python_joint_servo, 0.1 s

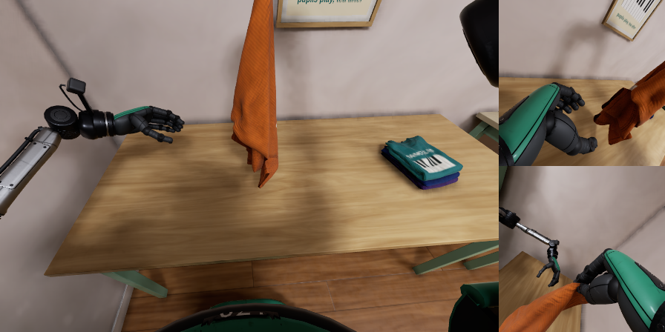R joints 111 18 -60 37 124 -95 -50, 542 -61 610, 0 35 -94, 3 94 35, 0, tips 12 46 123, 22 49 125, 4 55 127, -12 47 122, -28 49 109. L joints 32 49 -22 91 107 -57 17, 529 175 291, -18 -87 -46, -98 20 0, 60, tips 15 -9 125, 21 -84 126, 4 -84 125, -13 -85 122, -27 -87 109. Torso joints 346. Base. Camera 97 -5 602, 67 -5 -74, -7 -100 0
right.servo_j([1.936, 0.310, -1.053, 0.650, 2.172, -1.657, -0.864])
right.gripper.move(0.000)
right.move_thumb(0.012, 0.046, 0.123)
right.move_index(0.022, 0.049, 0.125)
right.move_middle(0.004, 0.055, 0.127)
right.move_ring(-0.012, 0.047, 0.122)
right.move_little(-0.028, 0.049, 0.109)
left.servo_j([0.560, 0.851, -0.378, 1.588, 1.865, -1.000, 0.289])
left.gripper.move(0.060)
left.move_thumb(0.015, -0.009, 0.125)
left.move_index(0.021, -0.084, 0.126)
left.move_middle(0.004, -0.084, 0.125)
left.move_ring(-0.013, -0.085, 0.122)
left.move_little(-0.027, -0.087, 0.109)
torso.move(0.346)
base.move(0.000, 0.000, 0.000)

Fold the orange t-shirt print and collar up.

right.servo_j([1.936, 0.309, -1.053, 0.648, 2.173, -1.658, -0.865])
right.move_thumb(0.022, 0.084, 0.097)
right.move_index(0.018, 0.025, 0.112)
right.move_middle(0.005, 0.038, 0.118)
right.move_little(-0.027, 0.050, 0.109)
left.move_middle(0.004, -0.085, 0.125)
